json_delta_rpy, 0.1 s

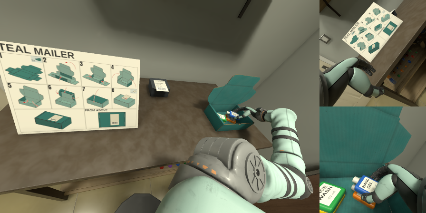R -14 -766 55, 49 11 -86, 24 -97 1, 41, tips 13 12 105, 18 66 106, 4 66 105. L 441 179 97, 11 -12 -99, -64 76 -16, 44, tips 13 -11 105, 18 -68 105, 3 -68 106. Base. Head -54 35. Camera 184 -72 447, 30 -66 -69, -78 -58 22

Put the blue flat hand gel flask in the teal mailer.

{"right": {"position": {"x": 0.6, "y": -0.3, "z": -6.2}, "grip": 0.33}, "left": {"grip": 0.55}}
